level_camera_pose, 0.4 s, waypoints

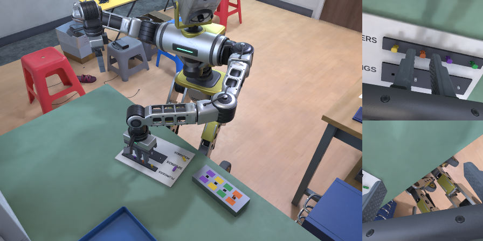R -329 622 1024, 0 100 0, -31 0 95, 110. L -148 837 697, 1 100 0, -85 1 52, 22. Base. Camera 879, 0 68 73, 100 1 0
R418655506500600500469500595110 L463709424501600500415501552022 B500500500

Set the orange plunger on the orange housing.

L463711424501600500415501552022
